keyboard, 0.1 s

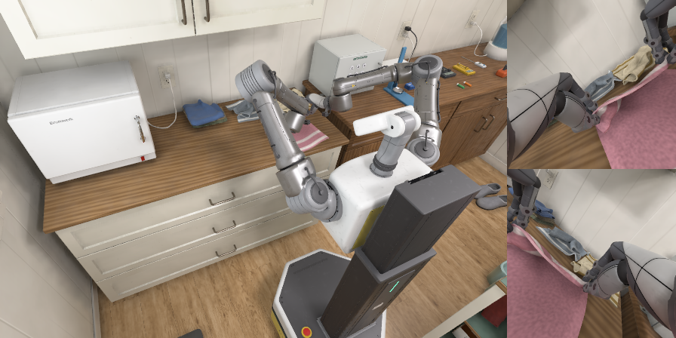R 278 858 1266, -28 91 30, -62 -41 67, 0, tips 16 38 135, 25 54 136, 7 56 136, -11 51 131. L 121 858 1159, -17 91 38, 38 42 -83, 0, tips 16 -37 134, 26 -51 135, 7 -54 137, -11 -51 132. Base. Camera 1375, 2 71 71, 100 -3 0

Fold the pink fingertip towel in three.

R> d3 f5 s4 i1 j1 x1 L> d3 f6 s4 i1
